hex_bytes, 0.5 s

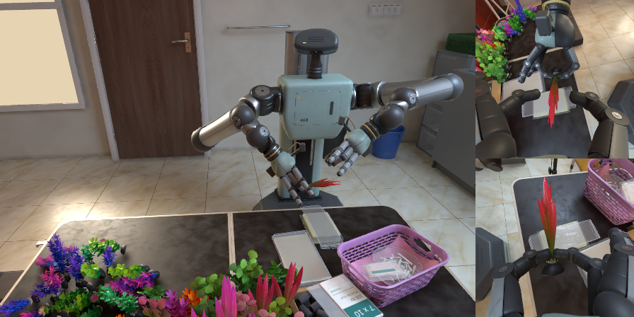R 208 544 926, 66 72 -23, -18 -15 -97, 0, tips 0 -13 129, 23 87 140, 0 5 131, -23 89 140. L 274 461 940, -78 62 -8, 12 28 95, 42, tips 0 31 129, 23 -102 129, 0 -29 130, -23 -102 129. Camera 673, -1 42 91, 100 3 0

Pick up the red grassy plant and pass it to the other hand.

80A800807800800800FFF80080080080080C7F78008008008008008007E68658AA9257BA941A91800800800800800800800800800800800800
